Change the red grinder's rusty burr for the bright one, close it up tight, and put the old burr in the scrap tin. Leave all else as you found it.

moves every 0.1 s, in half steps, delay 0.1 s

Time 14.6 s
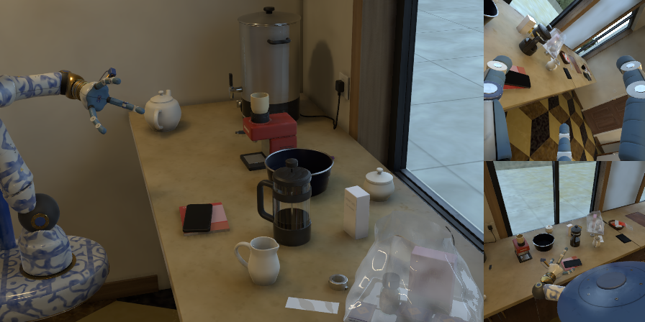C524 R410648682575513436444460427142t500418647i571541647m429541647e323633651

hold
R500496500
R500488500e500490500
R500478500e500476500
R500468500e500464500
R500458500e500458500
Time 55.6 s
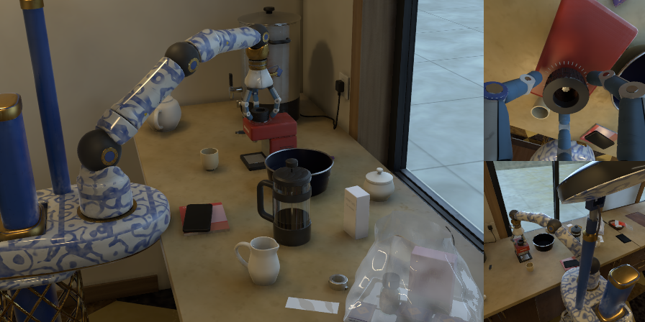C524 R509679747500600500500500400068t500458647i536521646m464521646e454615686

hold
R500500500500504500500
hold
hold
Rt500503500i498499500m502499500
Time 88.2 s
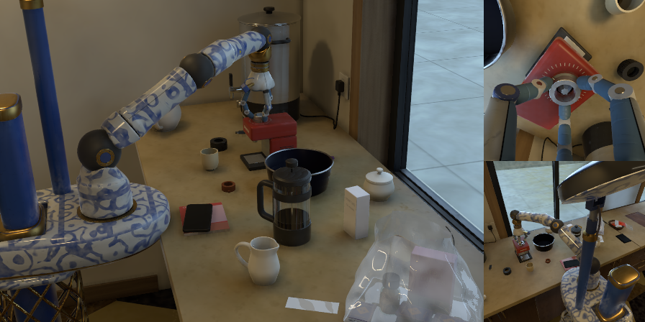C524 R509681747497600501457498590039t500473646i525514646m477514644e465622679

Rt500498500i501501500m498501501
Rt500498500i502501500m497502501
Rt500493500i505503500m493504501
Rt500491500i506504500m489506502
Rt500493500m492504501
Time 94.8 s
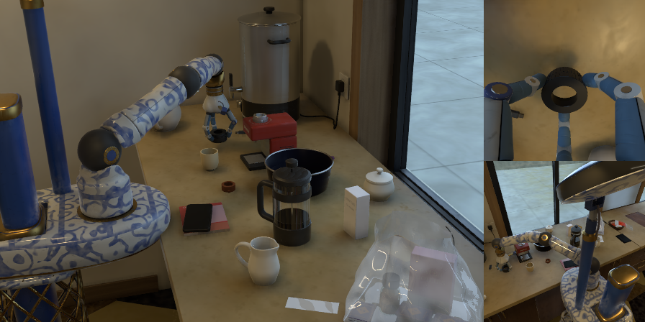C524 R473705781504600507402503519054t500465646i531518646m470517646e455632698

R517402475541488474500
R526400464538484472500
R535406456530482473500
R549416449514482476500
R558426444497482482500e503468438
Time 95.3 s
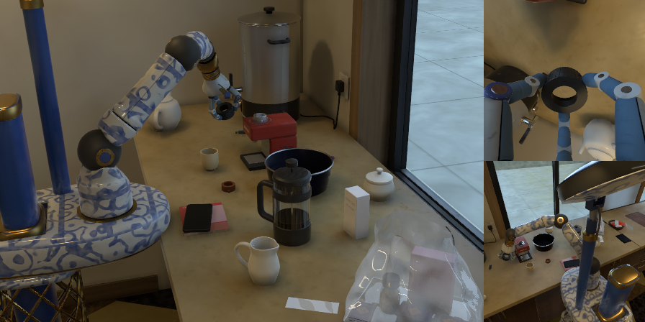C524 R482681773524590536403523508054t500465646i531518646m470517646e456606671

R570438438478482492500
R578452435463482504500
R582470433455484515500
R582488433452488525500
R570508441457492527500
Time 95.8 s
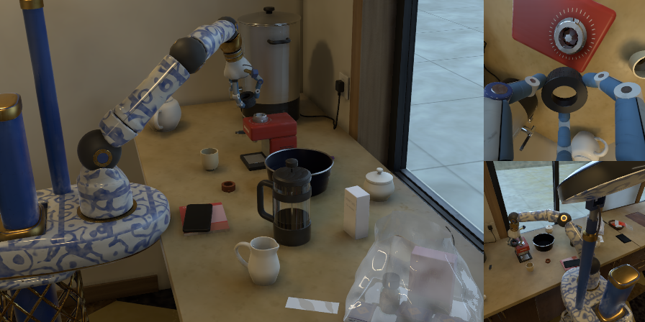C524 R502669755514598511402516487054t500465646i531518646m470517646e462613672

R553526453468494523500
R528532471482496513500
R510532488
R500522497
R500508500498502499500
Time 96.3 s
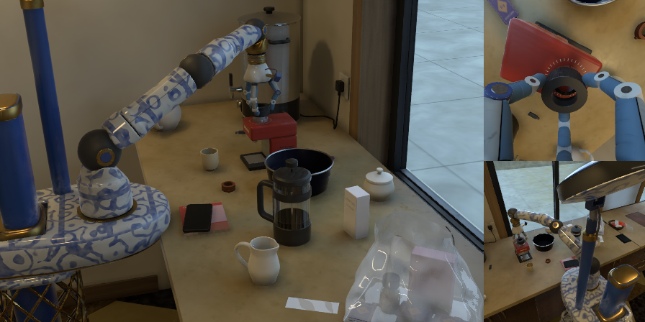C524 R509676747503600497402503482054t500465646i531518646m470517646e465623680

hold
hold
R496500499
R494504501
R494508501
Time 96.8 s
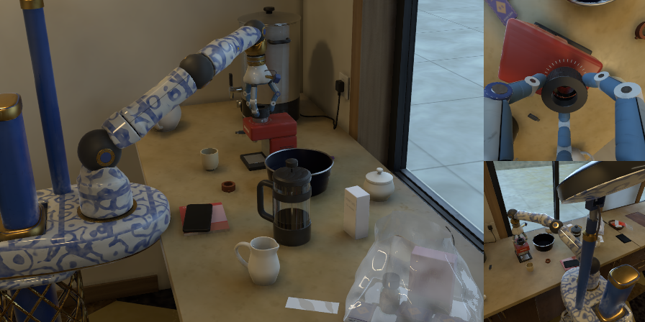C524 R509676748504600497402503483054t500465646i531518646m470517646e465623680

R497512500
R500512500
R500510500i487491495m511494497
hold
Rm508495498
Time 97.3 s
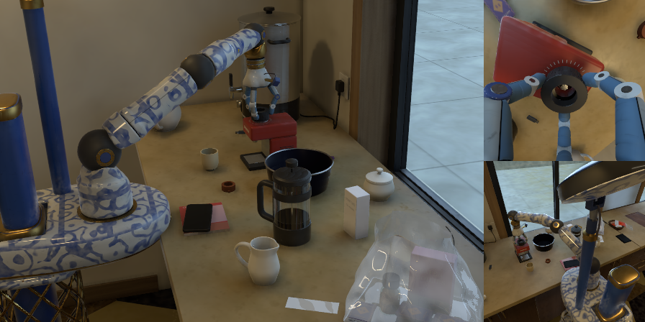C524 R509679748503600497402503483054t500464647i532517646m472516645e465623680

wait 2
R499502502500538500500
R499502502500578500500
R499502502501598498500
R499502502503604497500e498502506
R497502500503608497500
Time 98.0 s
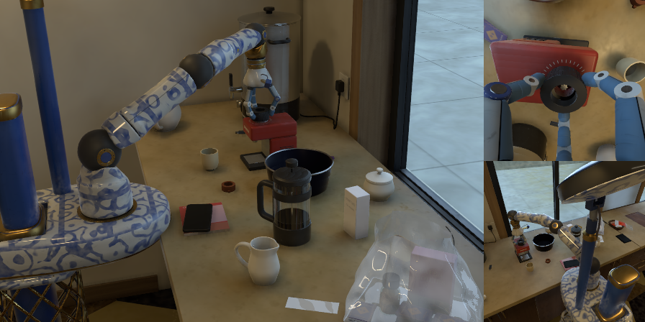C524 R509679748503600496411504545054t500463647i531516646m471516645e464623681

R497502500503608497500i488492496m508496499
R497502500503608497500
R497502500503608497500
R497502500503608497500
R496502502504608495500
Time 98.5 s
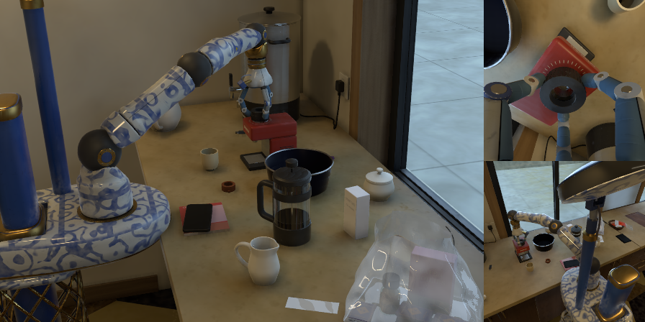C524 R509679748502600496477504597054t500463647i530517646m470516646e462622683

R496502502504610495500t500513496i490491497
R496502502503608497500
R496502502503608497500e496498505
R495502503504608495500
R495502503505608497500
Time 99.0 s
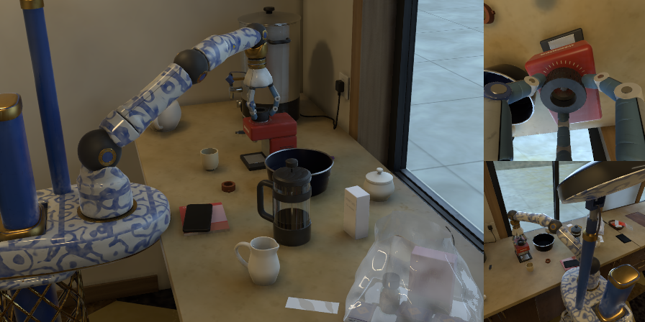C524 R509679747502600496568502573054t500464646i530518646m469516647e461620683

R495502503505608497500i490489497m511495497
R496502505503608497500
R496502505503608497500
R496502505504608495500i490487495m511493496
R496502505504610495500
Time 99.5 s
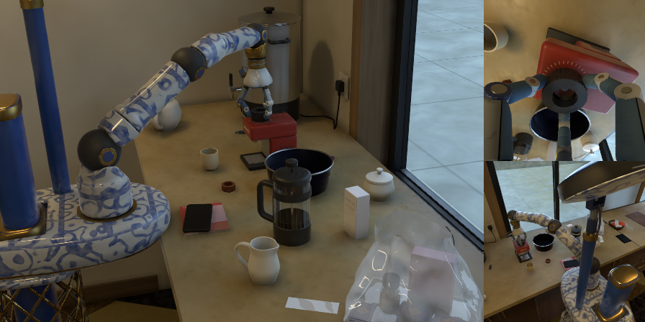C524 R509679747502600495599497485054t500466646i530519646m469518647e458618685

R496500505504608495500e495498503
R496500505504608495500
R497500503504610495500
R498500506504608495500
R499500504504608495500
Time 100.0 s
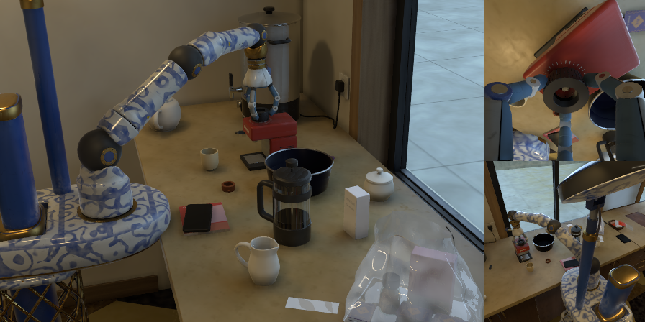C524 R509679747502600495533495406054t500467645i532518646m471519646e456618687

R499500504504602495500i487488495m508491497
R497500503503564497500
R497500503500524497500
R497500503500504497500
Ri486489496m506491498
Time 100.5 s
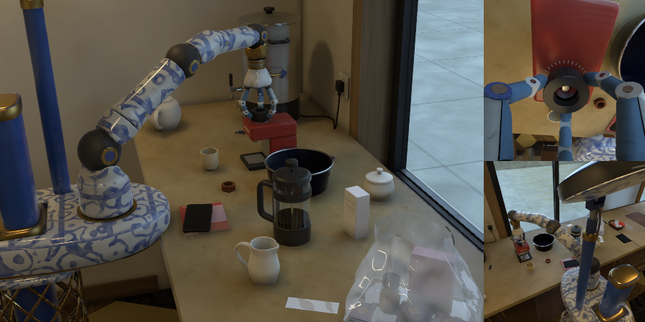C524 R509679747502600496486496401054t500466645i533518646m472519646e455617687

hold
Rt500507499i489492497m505493499
R497498503500502500500t500502500i496497499m502498500
Rt500499500i501500500m500501500
Rm499501500
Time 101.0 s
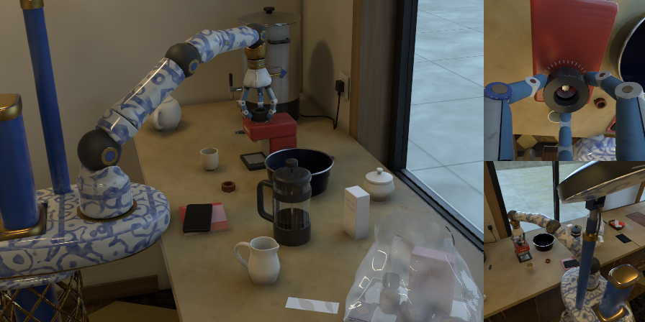C524 R509679748502600496485496401056t500466646i534519647m471519646e455617687

R499498502500496500500t500498500i501500500m498501500
R500500500500476500500t500497500i501500500m498501500
R500500500499452502500t500496500i502501499m497502500
R500500500497424503500i503501499
R501500498497402503500i502501500
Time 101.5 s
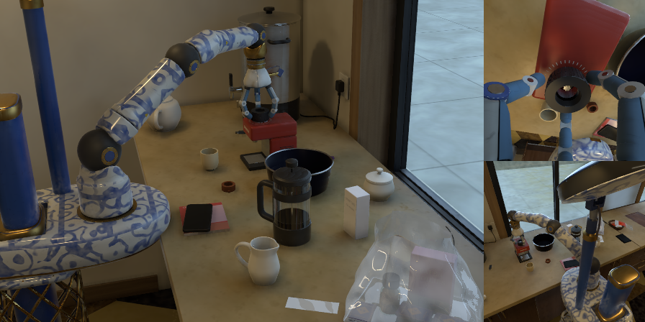C524 R508679748502600496518496402064t500461646i537521647m468521646e455617687

R501500498497392503500t500498500i499500500m497500500
R501498498497390503500m497500500e514506488
R500500500497388503500t500498501m497500500
R503500497497390503500m498500500
R500500497497392503500
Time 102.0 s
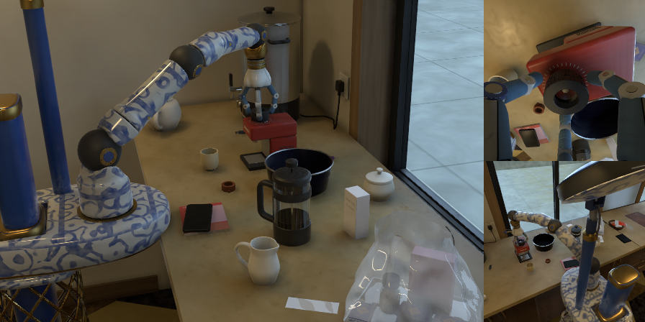C524 R509679748502600497596497471067t500459647i537521647m465521646e458618684

R501500498497390503500
R500500500497388503500
R500500500497390503500
R500500500497392503500
R500498500497388503500
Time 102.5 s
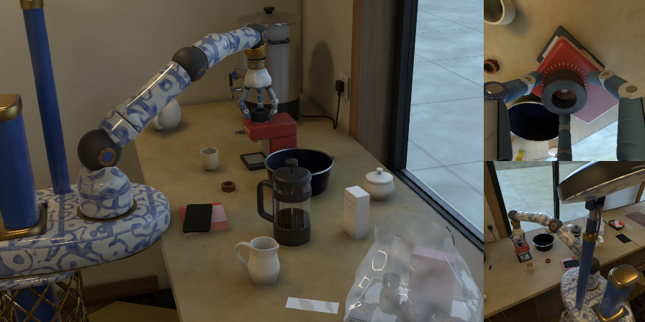C524 R509679748502600498576500566067t500459647i537521647m464521646e460619683

R501500498497390503500e513510490
R500500497497388503500
R501500498499388502500
R500498500499388502500
R500500500499390502500
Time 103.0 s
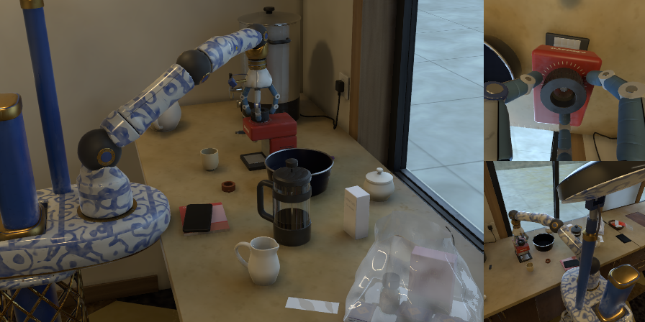C524 R509679747501600499484502599067t500459647i537521647m464521646e463620680

R501500498499392502500
R501500498499390502500e510512490
R498500499499390502500
R500500500499388502500
R500500500500388500500
